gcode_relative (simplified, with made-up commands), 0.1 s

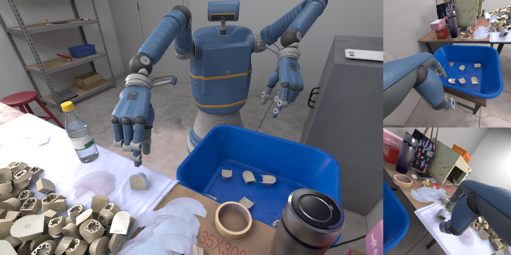R 967 -611 900, 30 -9 -95, 91 -26 32, 38, tips 27 31 198, 26 119 200, 11 70 120, -18 65 107. L 763 -29 884, -5 -30 -95, -100 8 3, 59, tips 27 -16 198, 27 -133 199, 11 -70 120, -18 -65 106. Camera 1487 -542 1334, -81 16 -56, 21 98 -4

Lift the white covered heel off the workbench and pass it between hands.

T1 G91 G1 X2.2 Y-1.0 Z-4.1 A0.0 B0.0 C0.0 S32.2
T1 M100 (thumb) 0.4 7.4 0.0
T1 M100 (index) 0.4 -5.2 0.0
T2 G91 G1 X0.0 Y0.0 Z0.0 A0.0 B0.0 C0.0 S59.7
